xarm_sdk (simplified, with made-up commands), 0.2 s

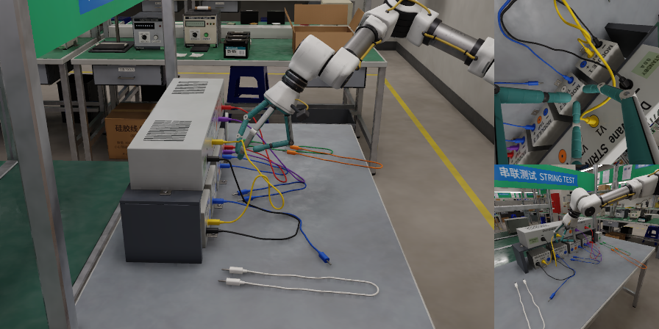R 797 -85 952, 55 11 -83, 81 15 56, 25, tips 0 -16 168, 17 10 200, -18 10 199. Base. Camera 736 1152 1460, 4 -92 -40, -100 -4 0
arm.set_servo_cartesian([797.3, -84.8, 951.6, 145.9, -0.2, 100.6])
arm.set_gripper_position(120)
arm.move_thumb(0.0, -16.4, 167.6)
arm.move_index(17.2, 9.7, 199.6)
arm.move_middle(-17.6, 9.7, 199.2)
base.move(0.0, 0.0, 0.0)

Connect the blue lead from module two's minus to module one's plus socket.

arm.set_servo_cartesian([797.3, -84.9, 951.5, 145.9, -0.2, 100.6])
arm.set_gripper_position(119)
arm.move_thumb(0.0, -16.2, 167.8)
arm.move_index(18.2, 9.8, 199.4)
arm.move_middle(-17.4, 9.1, 199.2)
base.move(0.1, 0.0, 0.0)
